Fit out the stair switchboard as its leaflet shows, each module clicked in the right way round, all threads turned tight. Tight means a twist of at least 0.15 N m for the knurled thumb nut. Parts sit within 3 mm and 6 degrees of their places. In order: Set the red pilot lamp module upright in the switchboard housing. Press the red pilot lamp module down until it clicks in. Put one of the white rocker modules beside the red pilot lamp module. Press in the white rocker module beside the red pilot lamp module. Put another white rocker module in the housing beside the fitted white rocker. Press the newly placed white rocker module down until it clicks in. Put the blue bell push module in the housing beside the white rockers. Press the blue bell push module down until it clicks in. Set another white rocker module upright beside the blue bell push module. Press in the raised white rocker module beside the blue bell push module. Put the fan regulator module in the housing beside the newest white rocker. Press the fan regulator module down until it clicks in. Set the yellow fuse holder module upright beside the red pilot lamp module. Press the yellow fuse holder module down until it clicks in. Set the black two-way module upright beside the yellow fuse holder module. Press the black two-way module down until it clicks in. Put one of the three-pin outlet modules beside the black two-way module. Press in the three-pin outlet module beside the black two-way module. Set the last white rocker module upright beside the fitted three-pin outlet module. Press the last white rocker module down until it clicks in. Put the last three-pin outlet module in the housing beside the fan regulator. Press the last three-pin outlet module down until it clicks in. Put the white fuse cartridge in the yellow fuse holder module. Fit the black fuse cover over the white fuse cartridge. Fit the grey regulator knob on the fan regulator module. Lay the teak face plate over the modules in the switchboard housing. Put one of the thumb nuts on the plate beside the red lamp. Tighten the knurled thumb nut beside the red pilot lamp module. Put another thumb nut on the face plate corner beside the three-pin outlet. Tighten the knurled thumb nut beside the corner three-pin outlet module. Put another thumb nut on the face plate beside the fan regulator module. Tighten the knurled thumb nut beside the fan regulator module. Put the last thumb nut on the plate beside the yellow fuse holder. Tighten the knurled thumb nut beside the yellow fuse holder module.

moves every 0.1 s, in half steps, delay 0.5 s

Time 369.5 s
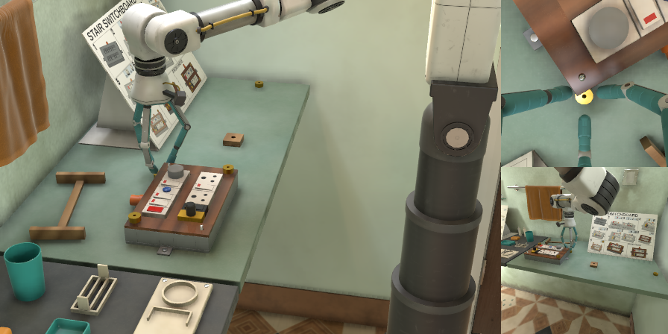C530 R452687583500600500404500471032t500478699i519511699m480511700e536604618

Rt500505500i496497500m505497500
Rt500505500
Rt500504500i496498500m504498500
Rt500504499i495497498m506496498
Rt500510497i487493496m513492495
Rt500512496i484491494m516491494
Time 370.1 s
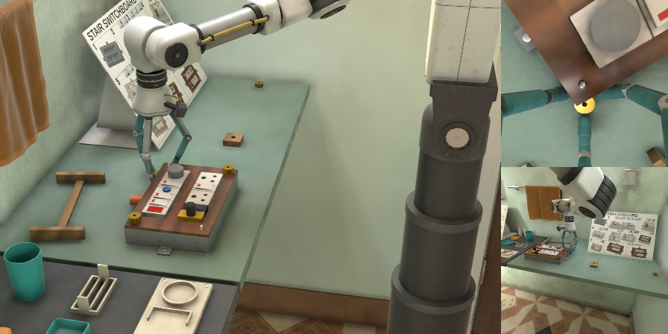C530 R452693584500600500404500471031t500478699i519511699m481511700e536606616

hold
Ri486492494
Ri487493495m514492495
hold
Rt500510497
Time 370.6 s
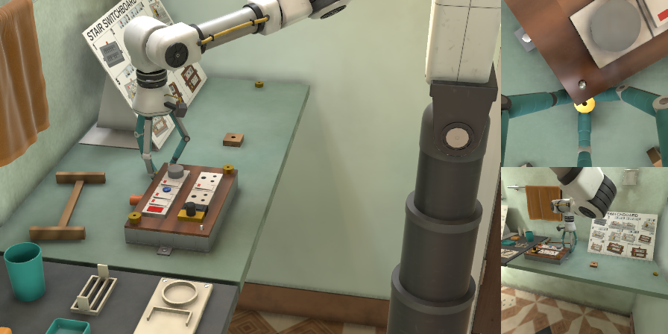C530 R452693584500600500404500471019t500484699i514508699m486508699e536606616

hold
R501478496
R501446496
R504410495500496500500
R511390489501488498500
R522408481501474498500
R537454469501456498500
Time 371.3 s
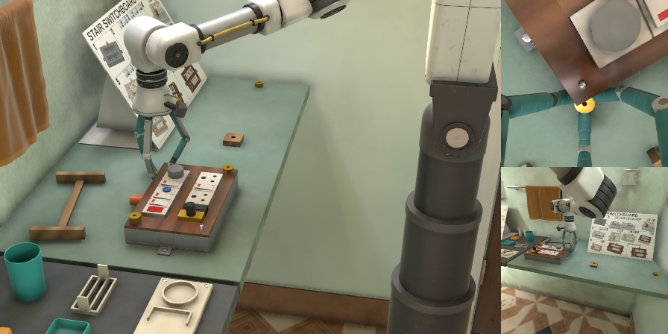C530 R452693584500600500404500471017t500485699i513507699m487508699e536606616

R539492470501454498500
R528506478500468500500
hold
hold
hold
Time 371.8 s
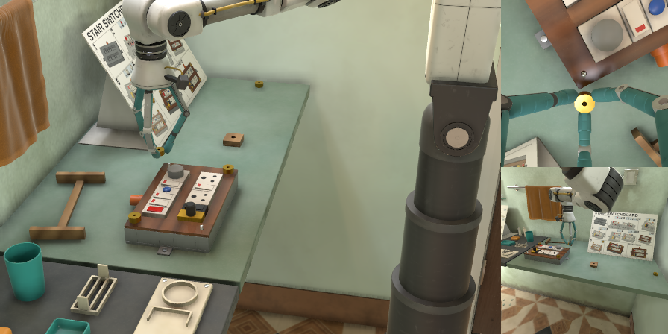C530 R453676582500600500406500465017t500485699i513507699m487508699e536601621

R503510499
R503522499
R503526497
R501522498
R501516496
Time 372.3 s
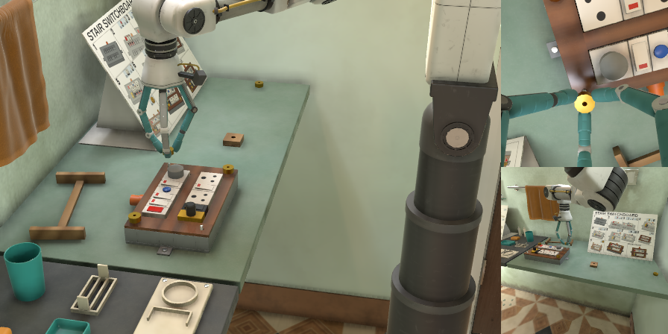C530 R458676578500600500416500446017t500485699i513507699m487508699e538600622

R503514497
R503508497
hold
Rt500509497i488492496
R503498497i488491495m515491494
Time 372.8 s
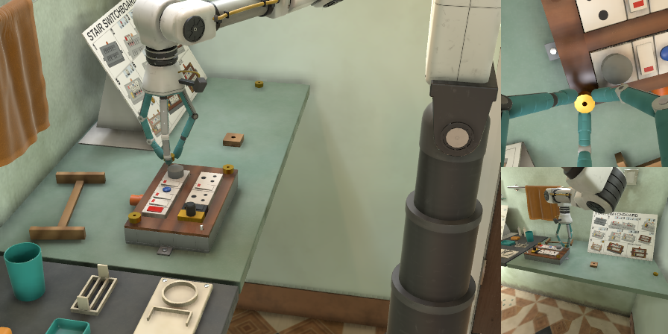C530 R458680579500600500416500446017t500485699i513507699m487508699e539602621

Rt500510497
Rt500511496i486490494m517490493
R503498497500526500500t500514495i482489492m520488491e500500500
R503498497500572500500i482488492m521488491
R503498497500614500500
R503498497500638500500i481489492
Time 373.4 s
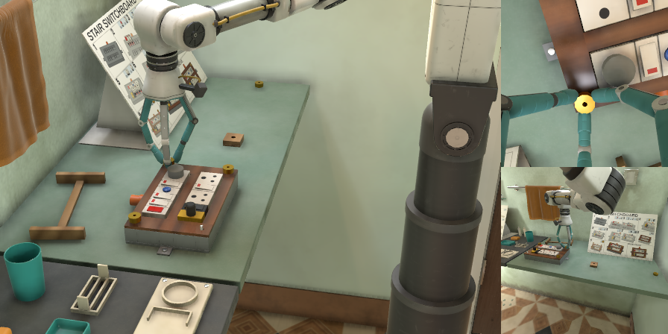C530 R458682579500600500416500446017t500486699i513508699m486508699e539602621

R503498497500646500500
R503498497500648500500
R503498497502648501500i480490492m519486491e514540469
R503498497502648501500
R503498499502648501500
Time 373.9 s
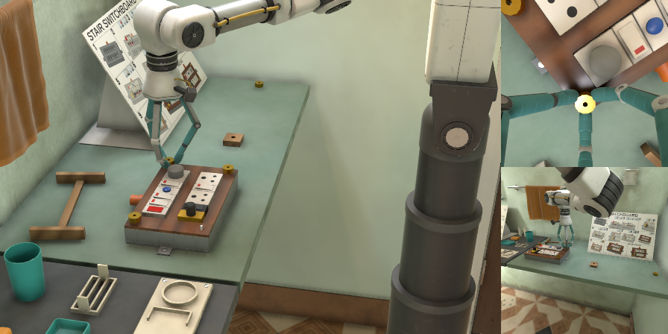C530 R458682579500600500401500487017t500486698i514507699m488509699e540604620

R503498499500648500500
R503496499502650501500e512544451
R503496499502650501500
R503496499502622501500t500507498i489495497m509493497
R504494501502574501500t500501500i500501500m500501500
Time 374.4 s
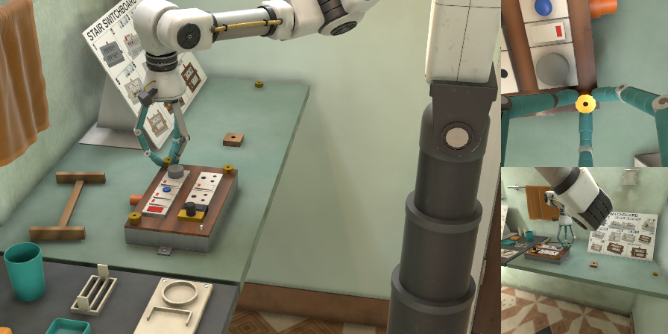C530 R458682578500600500434500575017t500486698i514507699m488509699e542613613

R502492501502510501500t500499500i500501500m499501500
R502488501500448500500i501501500m498501500
R500486500500404500500t500499499i501501499m498501500e490462550
R502488501500382500500t500498500i502501500m497501500
R502490501500376500500t500499500m498501500
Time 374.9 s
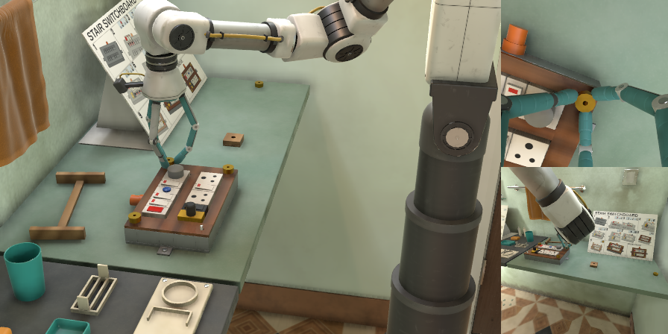C530 R458682578500600500541500591018t500485699i515507699m488509699e545623602

R503494499501374498500t500499500i501501500m498501500
R501496496499374497500t500498500i501501500m498500500
R501498496498374499500m498500500
R501498498498374499500i500501500
R501498498498374499500t500499500i500501500m499500500e489456534
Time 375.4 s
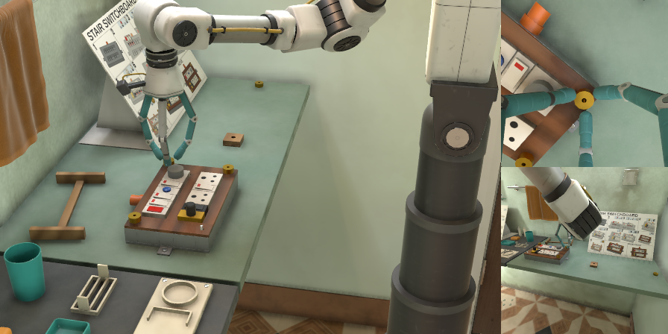C530 R458680579500600500502500600023t500482699i517508699m486510699e544619607

R501498498496374499500
R501500498491374501500t500499500
R502502501487376501500
R501502503482376502500
R500504500484398502500t500503500i496498500m503498500
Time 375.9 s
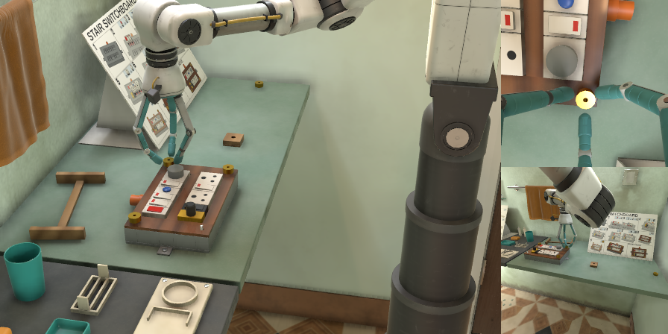C530 R458680579500600500415500553028t500480699i518510699m482511699e542611615

R501506498490436503500
R501504496m503498500
Rt500503500i497498500m503498500
Rm503498500
Rt500503501i500500501m499500500
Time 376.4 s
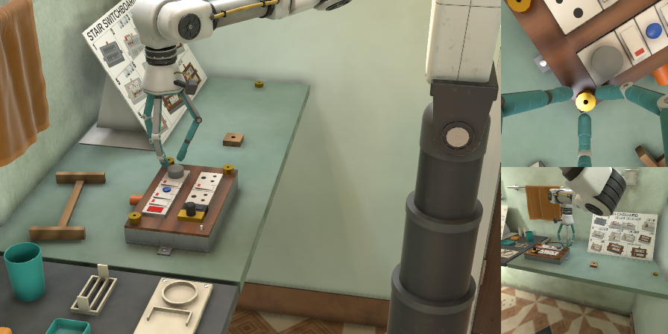C530 R458681579502600493407499463029t500479699i518510699m482511699e540603621

Rt500501500i496498499m504498499
Rt500507497i488493495m512493495
R501498496501508498500t500513494i480488491m520488492
R501498498502548494500t500514495i479488491m521488491
R503498499504596491500m520488492
R503496497502628488500i479490492e509526486
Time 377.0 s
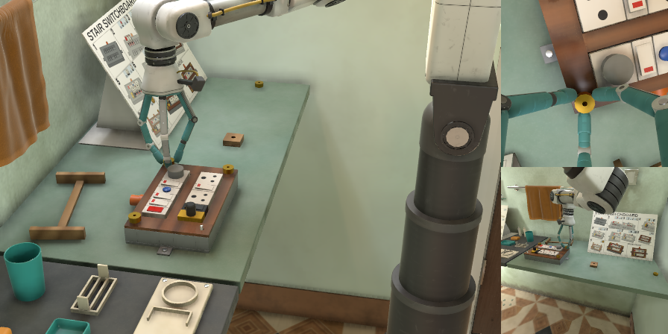C530 R458682579502600491416497446021t500484700i514508700m485509699e540601622

R503496497502642488500t500510497i482492493m516489494
R503496499503646486500t500508498i485493495m513491496
R503498499505646487500t500509497i483492493m515490494
R503498499506646485500t500511496i481491492m517489493
R503498497505646487500t500513495i479490491m519487492e509534471
R503498497503646486500m518488492
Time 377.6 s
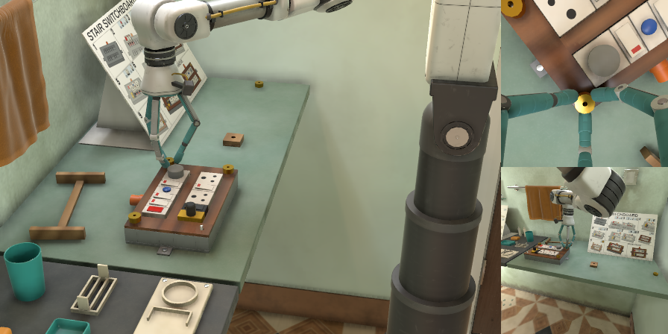C530 R458682579503600491401502488017t500486698i513507699m487508699e541604620

R503496499503646486500
R503496497503648486500i479491492
R505496498505640487500t500510497i484493495m514491495
R504496500504598491500t500504499i495498499m505497499e504524472
R503492499502544494500t500499500i501500500m500501500
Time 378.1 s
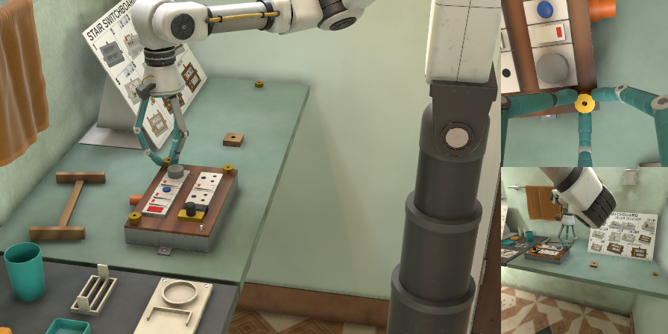C530 R458682579503600490444509582017t500485698i513507699m487508699e543612615

R502490501499476502500i501501500m499501500
R501486498500424506500t500499500i501502500m498501500
R501486498498390510500t500499500m497501500
R501488498498378512500
R503494499496376511500t500499500i502502500m498501500
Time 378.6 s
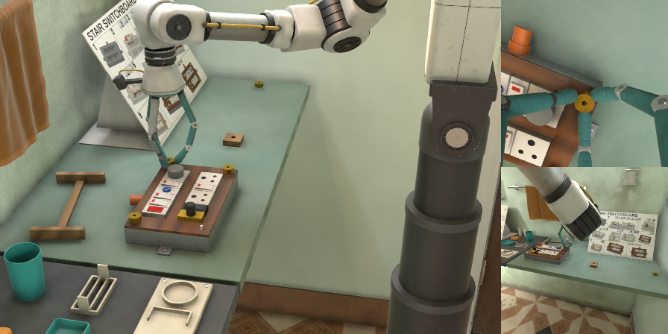C530 R458682579502600490541508591018t500484698i514506699m487508699e545620606

R503496499496376511500t500498500m498501500e491460540
R503498499496376511500i502502500
R501496498496376511500t500498501
R501496498496376511500m499500500
R501498496496374511500
